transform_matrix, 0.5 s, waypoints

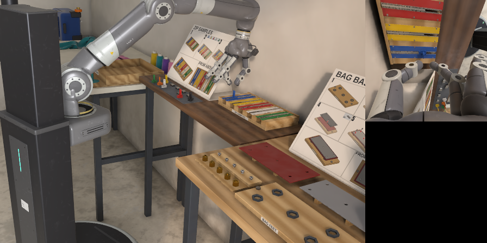R 656 -268 961, -12 5 -99, -93 35 13, 16, tips 0 -20 176, 30 116 165, 0 19 178, -30 114 166. Camera -727 -1152 1406, 72 59 -37, 65 -76 5
matrix: -0.352 -0.928 -0.120 0.656 -0.936 0.349 0.047 -0.268 -0.002 0.129 -0.992 0.961; gripper: 0.016; thumb: 0.000 -0.020 0.176; index: 0.030 0.116 0.165; middle: 0.000 0.019 0.178; ring: -0.030 0.114 0.166

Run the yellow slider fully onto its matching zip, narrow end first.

matrix: -0.291 -0.949 -0.120 0.608 -0.957 0.289 0.038 -0.093 -0.002 0.126 -0.992 0.972; thumb: 0.000 -0.021 0.176; index: 0.030 0.125 0.156; ring: -0.030 0.125 0.157
